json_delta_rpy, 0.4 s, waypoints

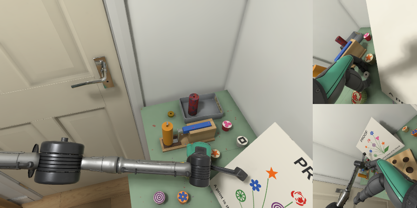R 440 -46 241, -13 99 10, 95 15 -26, 96, tips 15 -12 123, 21 106 124, 4 106 125, -13 107 122, -28 104 102. L 637 257 14, 1 1 -100, -40 -92 -1, 28, tips 15 -27 124, 23 -69 125, 6 -70 125, -10 -40 66, -22 -39 60. Base. Camera 473 -11 691, 7 65 -76, 98 -19 -7

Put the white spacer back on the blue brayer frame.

{"right": {"position": {"x": 0.2, "y": 0.0, "z": -0.1}}, "left": {"position": {"x": -0.8, "y": 0.1, "z": -0.1}, "rotation": {"roll": -0.1, "pitch": 0.5, "yaw": 0.5}, "grip": 0.26, "thumb": {"thumb_x": 0.0, "thumb_y": -2.7, "thumb_z": -0.1}, "index": {"index_x": 0.0, "index_y": 2.6, "index_z": 0.2}, "middle": {"middle_x": -0.5, "middle_y": 2.5, "middle_z": -0.3}, "ring": {"ring_x": 0.0, "ring_y": 0.0, "ring_z": -0.4}, "little": {"little_x": 0.3, "little_y": 0.0, "little_z": 0.5}}, "base": {"forward": -0.1, "left": -0.2, "turn_left": 0.0}}
